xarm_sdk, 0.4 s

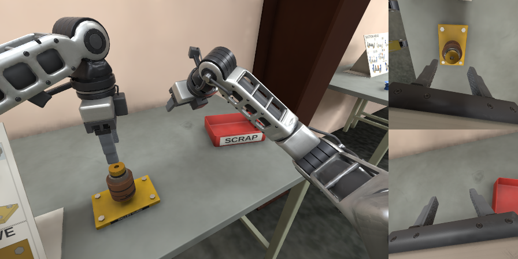R 581 -291 178, 74 3 -67, 4 -100 0, 66. L 485 -74 168, 0 0 -100, 97 -24 0, 62. Base. Camera 116 -48 415, 72 -45 -53, -53 -85 0
right.set_servo_cartesian([580.9, -291.2, 177.9, -180.0, -47.9, 2.1])
right.set_gripper_position(509)
left.set_servo_cartesian([484.6, -74.2, 167.5, 179.9, 0.1, 76.4])
left.set_gripper_position(478)
base.move(0.0, 0.0, 0.0)

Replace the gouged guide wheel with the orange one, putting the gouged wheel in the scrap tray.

right.set_servo_cartesian([580.9, -291.3, 178.0, -180.0, -47.9, 2.1])
left.set_servo_cartesian([482.5, -71.3, 141.6, 179.9, 0.1, 64.7])
left.set_gripper_position(466)
base.move(-0.1, 0.0, 0.0)
